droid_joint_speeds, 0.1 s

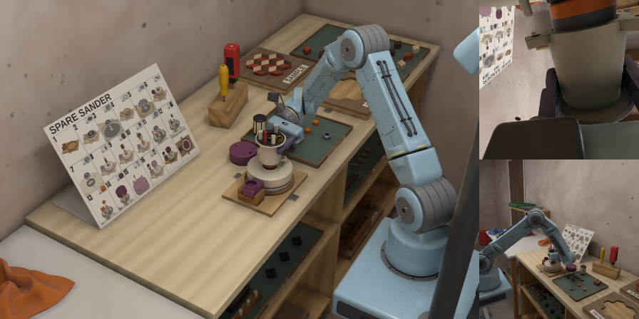R joints 34 44 7 105 33 103 -1, 539 -61 954, 16 96 -21, -99 17 0, 57. Torso joints 476. Base. Camera -183 1172 1948, 44 -67 -60, -84 -54 -1

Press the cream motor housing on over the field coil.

[0.00, 0.05, 0.00, 0.00, 0.01, -0.03, -0.03, 0.33, 0.000, 0.000, 0.000, 0.00]
